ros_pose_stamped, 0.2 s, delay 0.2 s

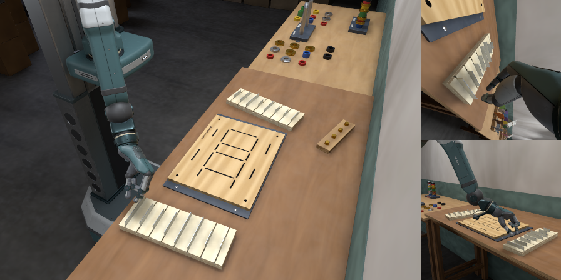R 497 -392 88, 3 -64 -77, 100 -3 6, 4, tips 15 33 125, 16 60 126, 6 44 74. Base. Camera 949 -751 769, -37 65 -66, 87 50 0
pose: {position: {x: 0.4974, y: -0.3921, z: 0.0879}, orientation: {x: 0.680, y: 0.649, z: -0.224, w: 0.258}}
gripper: {position: 0.0040}
thumb: {thumb_x: 0.0147, thumb_y: 0.0328, thumb_z: 0.1249}
index: {index_x: 0.0155, index_y: 0.0599, index_z: 0.1257}
middle: {middle_x: 0.0064, middle_y: 0.0437, middle_z: 0.0743}
base: {forward: 0.0000, left: 0.0000, turn_left: 0.000}

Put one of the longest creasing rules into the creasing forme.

pose: {position: {x: 0.4975, y: -0.3922, z: 0.0777}, orientation: {x: 0.680, y: 0.649, z: -0.224, w: 0.258}}
gripper: {position: 0.0037}
thumb: {thumb_x: 0.0147, thumb_y: 0.0329, thumb_z: 0.1249}
index: {index_x: 0.0154, index_y: 0.0602, index_z: 0.1258}
middle: {middle_x: 0.0063, middle_y: 0.0436, middle_z: 0.0744}
